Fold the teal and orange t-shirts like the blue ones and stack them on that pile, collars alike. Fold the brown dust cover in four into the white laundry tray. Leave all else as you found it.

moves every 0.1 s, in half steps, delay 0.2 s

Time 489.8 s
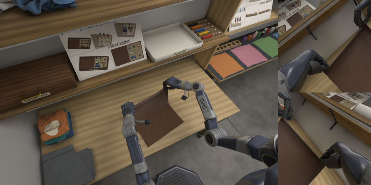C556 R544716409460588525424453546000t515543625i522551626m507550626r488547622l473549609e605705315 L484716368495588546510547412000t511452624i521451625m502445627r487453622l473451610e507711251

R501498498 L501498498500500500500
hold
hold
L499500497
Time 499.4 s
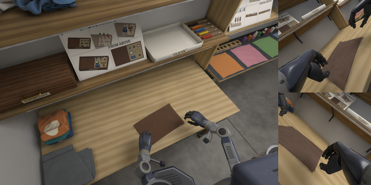C556 R581738356468588535440452564020t515529624i521564625m504564625r488565622l472567609e624714248 L512739325507588546486547413020t515471624i521436626m504436625r488435622l472433610e540704211

B513537447
B509529459
B505518473
B502507489
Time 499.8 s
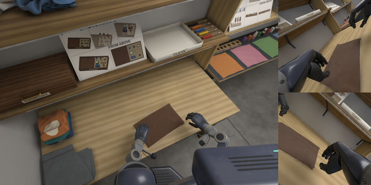C556 R583739354474588540451453573020t515529624i521564625m504564625r488565622l472567609e605714240 L509739336515588544472547416020t515471624i521436626m504436625r488435622l472433610e515704219

hold
hold
hold
hold
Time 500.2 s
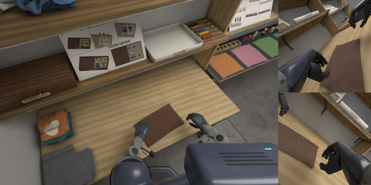C556 R584739353476588541455452576020t515529624i521564625m504564625r488565622l472567609e600714239 L510739339517588544468547418020t515471624i521436626m504436625r488435622l472433610e510704222

hold
R492500496498504500500t500491500i500509500m500509500r500509500l500509500 L498500510498504500500t500509500i500491500m500491500r500491500l500492500
R488500492496508500500t500483500i500517500m500515500r500517500l500515500 L500498522496508502500t500517500i500483500m500485500r500483500l500487500
R480498490494514500500t500484500i500516500m500515500l501514500 L498498534494512502500t500516500i500484500m500485500l500484499
